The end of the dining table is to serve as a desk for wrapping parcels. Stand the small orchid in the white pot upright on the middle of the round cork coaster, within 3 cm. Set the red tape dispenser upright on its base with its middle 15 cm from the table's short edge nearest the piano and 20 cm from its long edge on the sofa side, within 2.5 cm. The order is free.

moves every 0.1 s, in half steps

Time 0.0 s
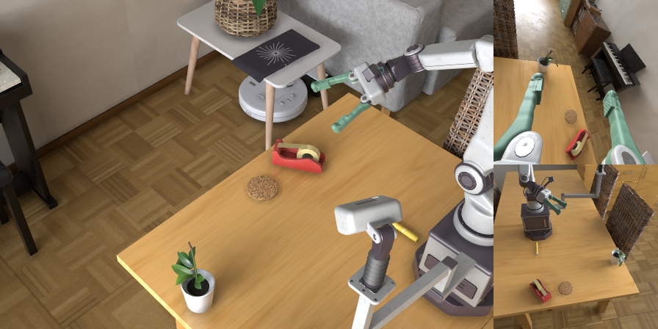C546 R541740518413546481467475591100

hold
R480508496498498501500
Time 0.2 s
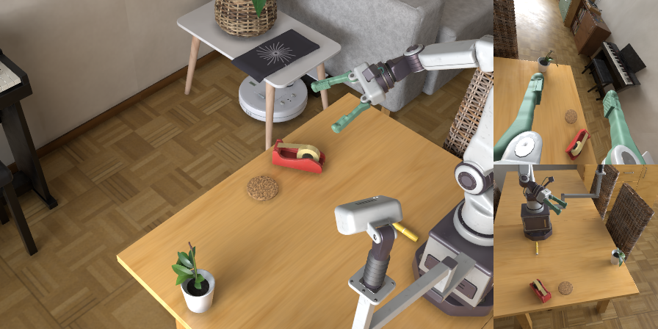C546 R541740518413545481467475591100

R448520491491494503500
R425536486486492504500
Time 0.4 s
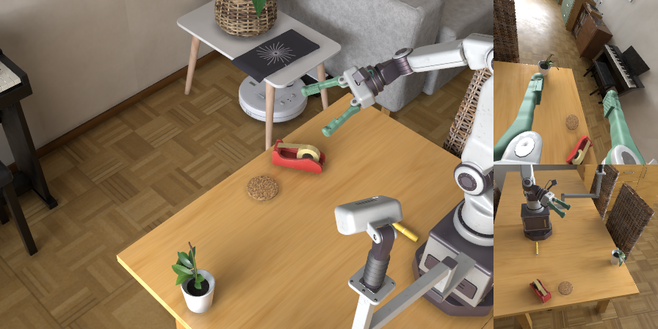C546 R534743516413543476464478591100

R415548479486492504500
R414558474487494502500
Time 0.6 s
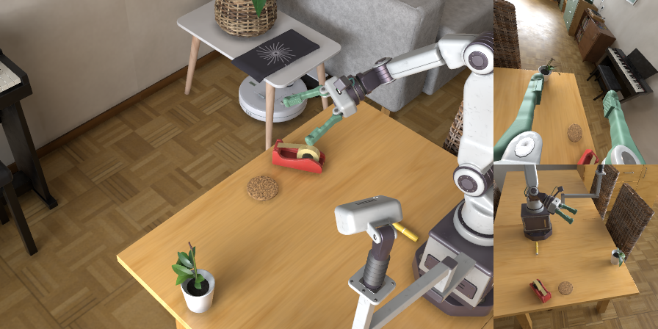C546 R524749514413541471462483591100

R419564470487496500500
R427570466490496499500
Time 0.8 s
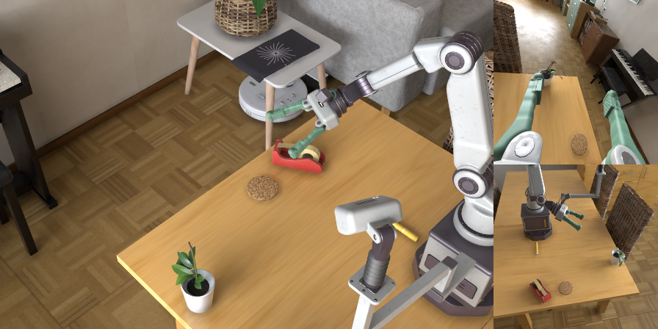C546 R515756510414540468460487591100

R434574463492496498500
R439580461493498496500
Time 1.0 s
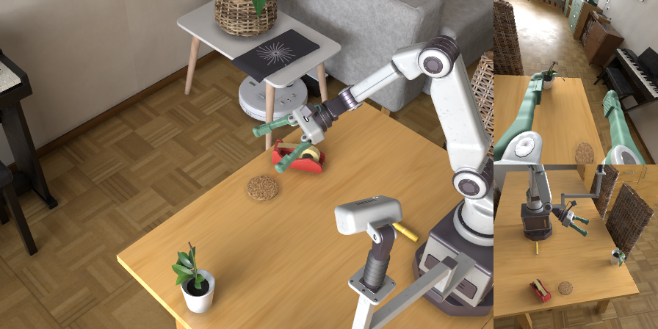C546 R508765506415540465458490590100

R446586457493500494500
R453588455496500493500
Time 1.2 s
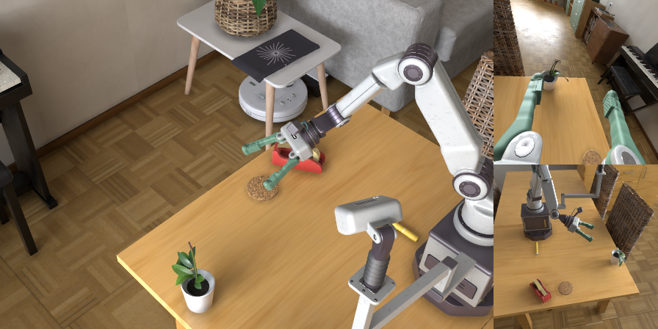C546 R503772502416541464458493591100

R460590453496500493500
R469592451498500491500
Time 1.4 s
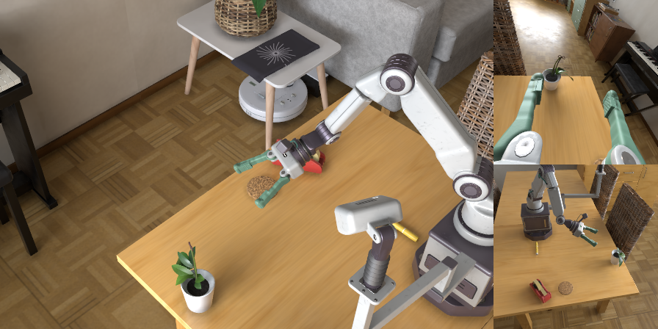C546 R499782497417543463458496591100

R475594451499500489500
R482596449502500488500
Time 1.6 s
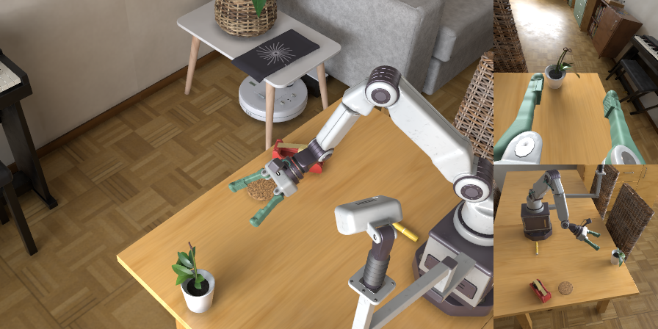C546 R495795490420547463457498590100

R488596448502500488500
R492596450503500489500
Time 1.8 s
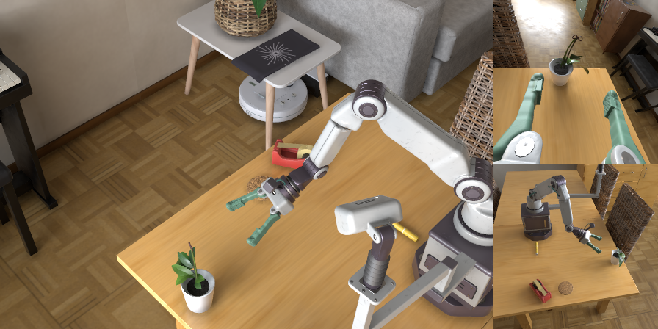C546 R494806484422551464457499590100

R496596451503498489500
R495596453503498489500
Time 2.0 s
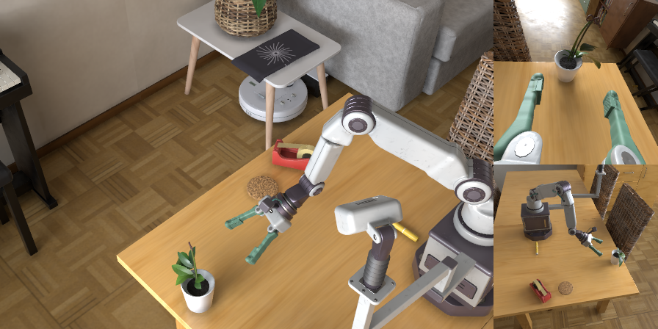C546 R494817478425555463456500590100

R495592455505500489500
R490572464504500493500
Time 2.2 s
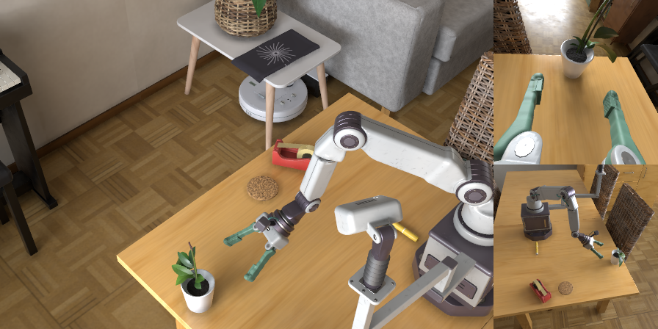C546 R493825475426557464457500590100

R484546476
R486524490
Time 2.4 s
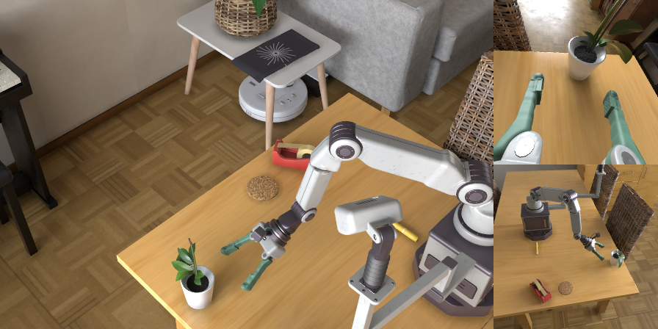C546 R491831471427558465456500590100

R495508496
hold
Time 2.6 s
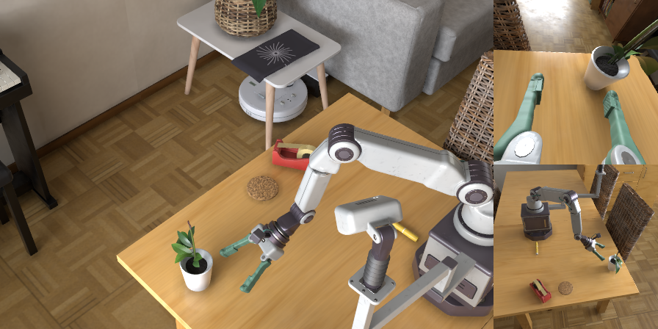C546 R490831471427558465456500590100

hold
R499500504
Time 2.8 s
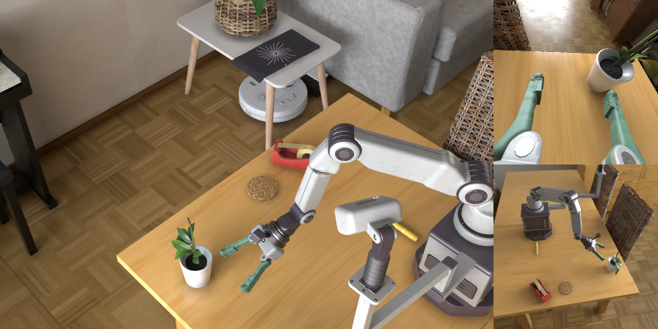C546 R490831471427558465456500590100

R495500524
R493500546
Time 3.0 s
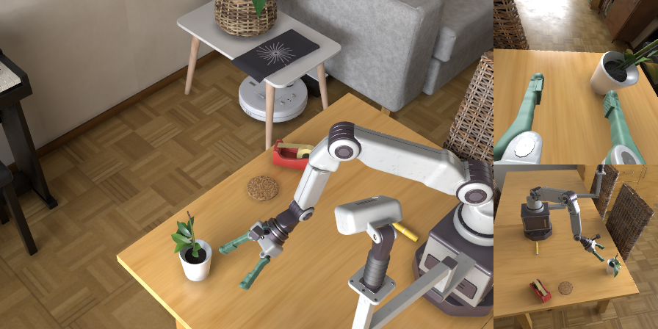C546 R490831475427558465456500590100

R494500557
R495500557
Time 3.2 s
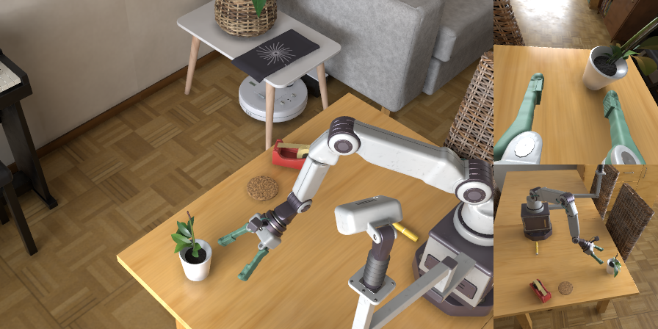C546 R489831481427558465456500590100

R497500545
R500500529
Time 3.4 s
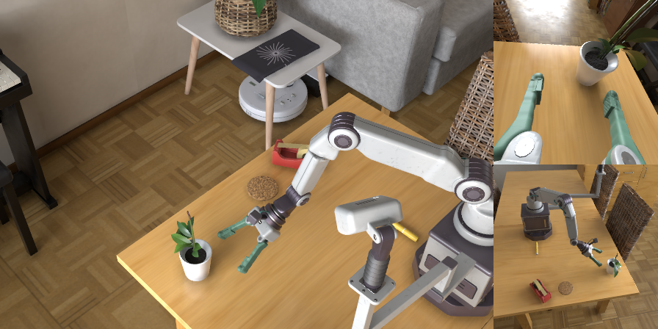C546 R489831485427558465456500590100

R500500515
hold
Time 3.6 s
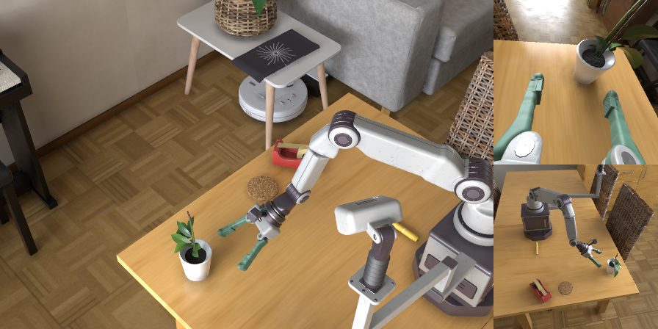C546 R489831487427558465456500590100

R500500500
hold
R497500503
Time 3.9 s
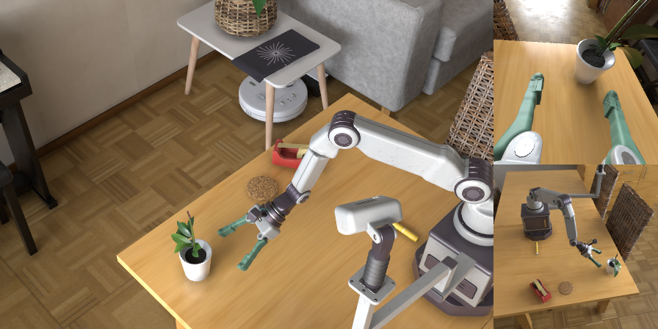C546 R489831487427559465456500590100

R485504523
R470510539
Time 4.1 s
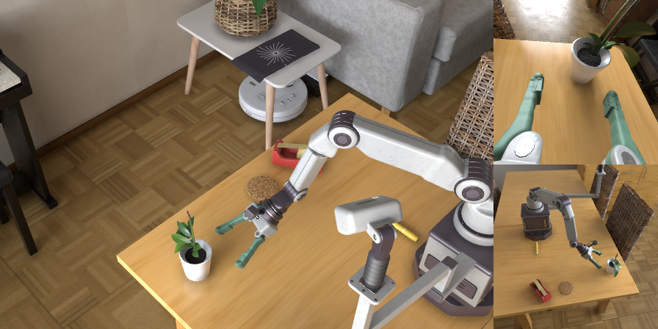C546 R486832490427558465456500590100

R447516516
R430522481501500498500
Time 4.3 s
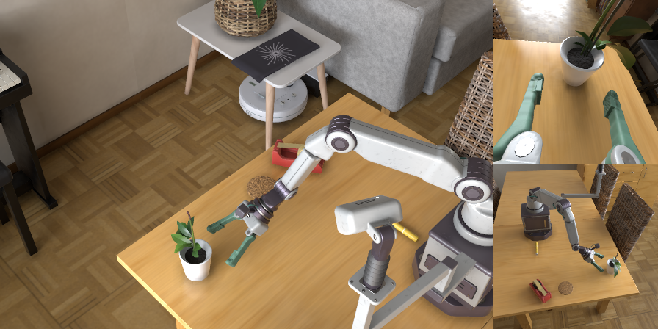C546 R480834491427559465456500590100

R431522467
R442520470
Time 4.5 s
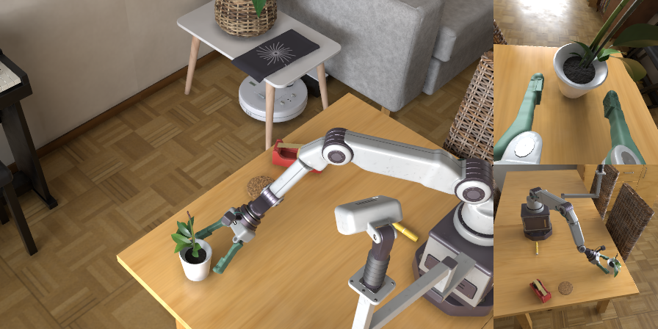C546 R472836487428559465456500590100

R456514479
R466510481
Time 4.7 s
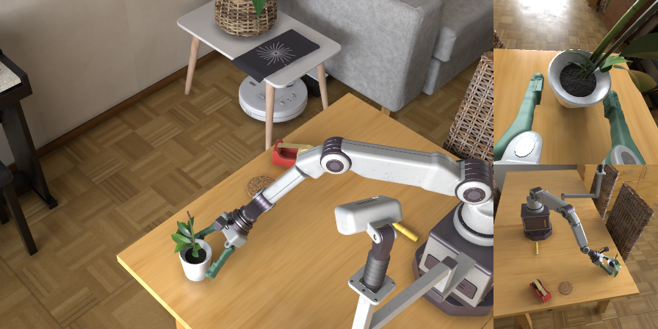C546 R468838485427559465456500590100

R480506490
hold
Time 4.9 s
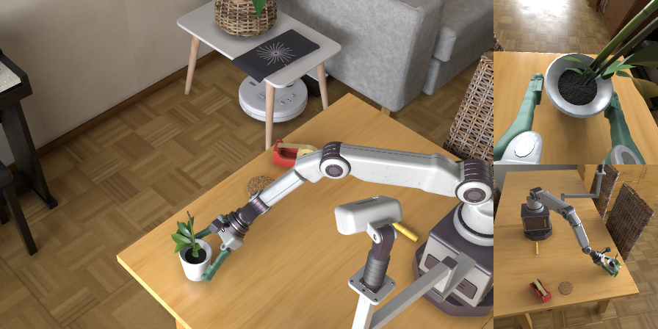C546 R466838484427559465456500590100

hold
R500500500500500500464
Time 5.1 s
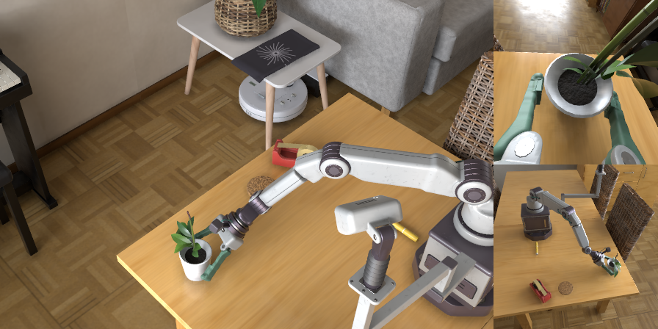C546 R466838484427559465456500590100

hold
hold
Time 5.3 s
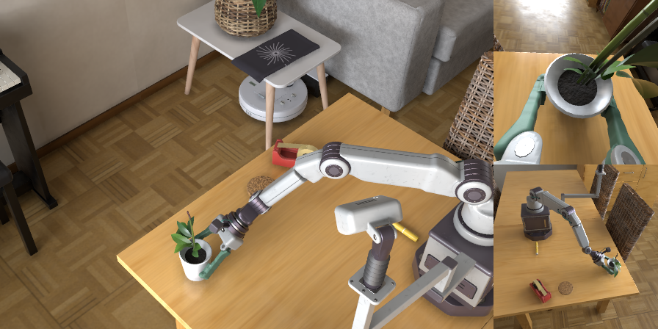C546 R466838484427559465456500590078

hold
R498502499
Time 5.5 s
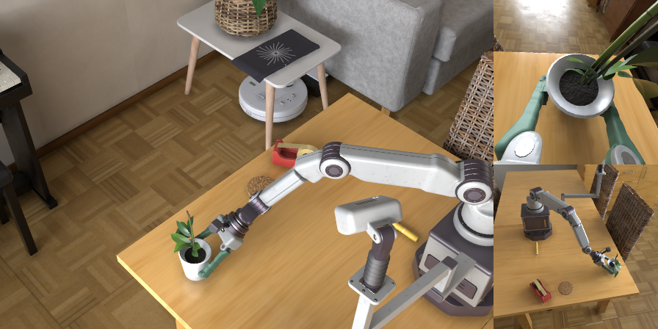C546 R466838484427559465456500590077

hold
R501502498
hold
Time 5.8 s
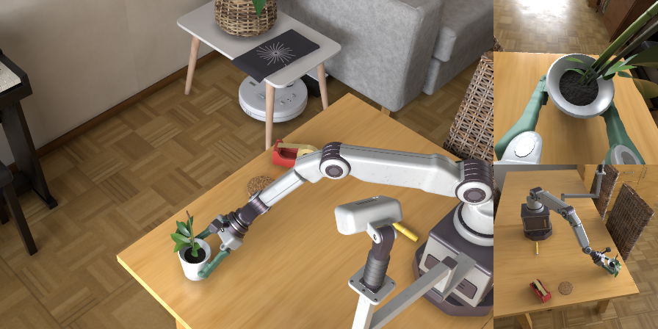C546 R466838484427559465456500590076

hold
R501466502
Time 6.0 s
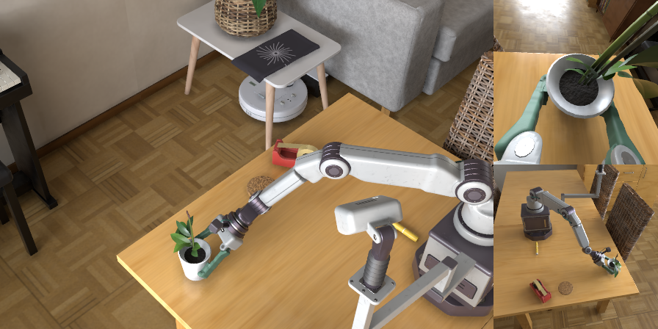C546 R467838484428559465456500590076

R505432512
R511418541500504500500
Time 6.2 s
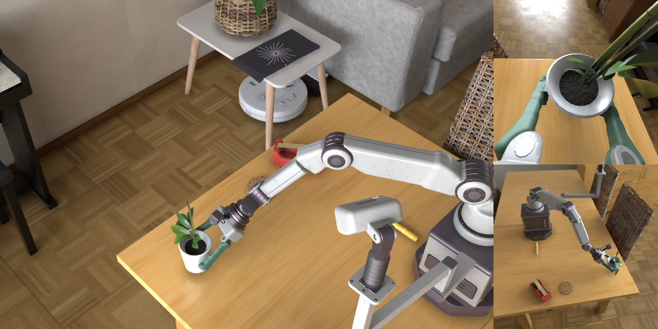C546 R467829486427559465457500590077

R521430569500508500500
R532450589500508500500
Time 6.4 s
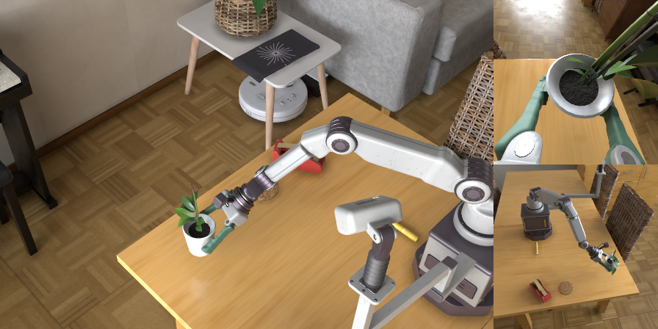C546 R470822495426560468460500592077

R540468597500508500500
R545482601500510500500
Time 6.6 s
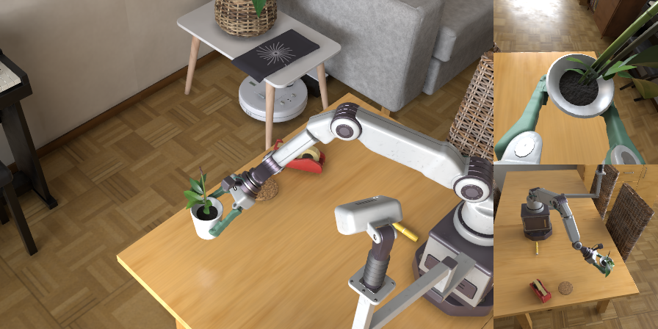C546 R475820506426560470463500593076

R548490598500512500500
R554494598500512500500
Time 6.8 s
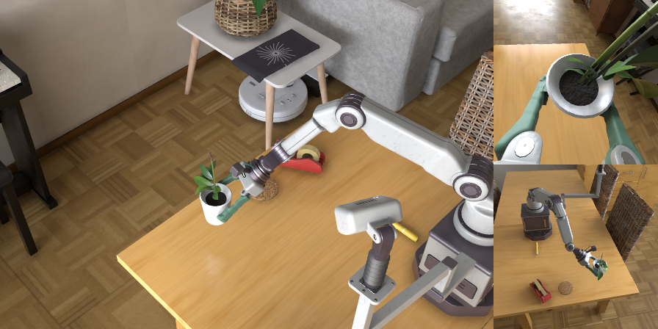C546 R481819517424560474467500595076

R557496594500512500500
R562496592502512501500
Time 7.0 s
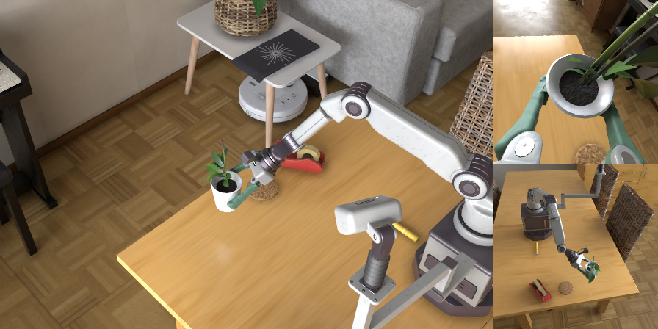C546 R487819527423560477472500596076

R565496588502512501500
R570500586500514500500
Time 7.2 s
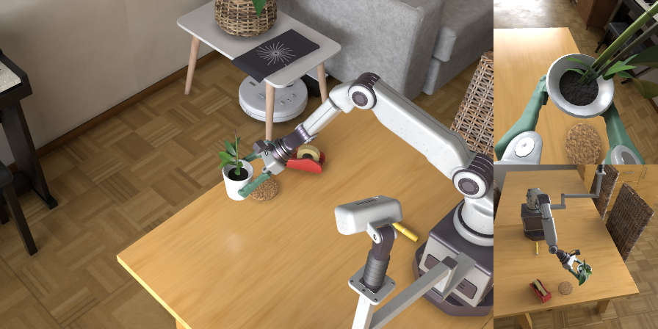C546 R495819537422560481476499597076

R572504580499514502500
R570518573499512502500
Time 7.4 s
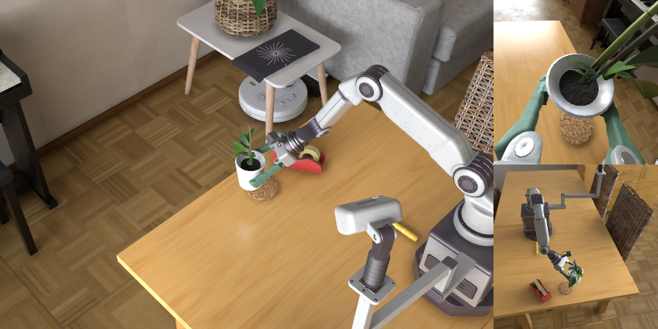C546 R503820546421559485482500598076

R560532558500510500500
R538538534500506500500
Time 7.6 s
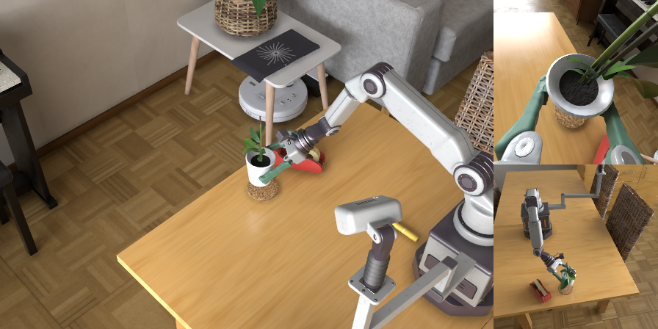C546 R509824551420559488485500599076

R515536513
R503520503500502500500
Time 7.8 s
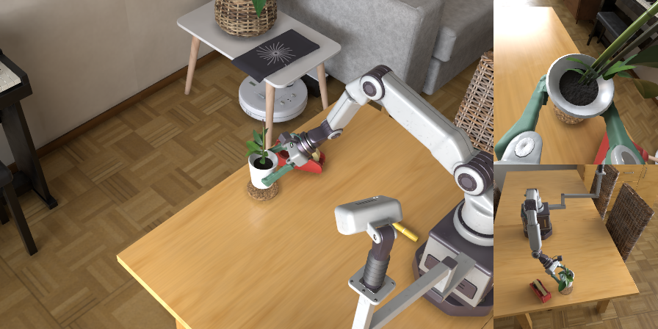C546 R510827552420559488485500599076

R500506500
hold
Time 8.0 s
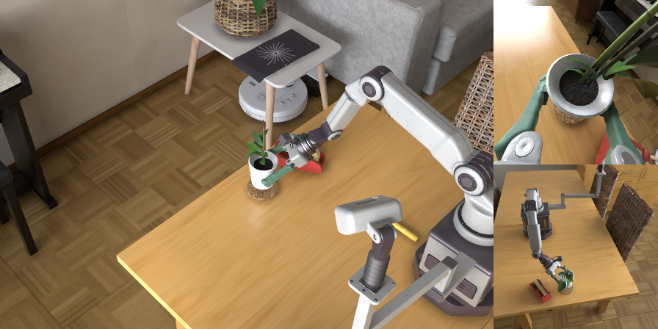C546 R510828552420559488486500599076

hold
R500516500
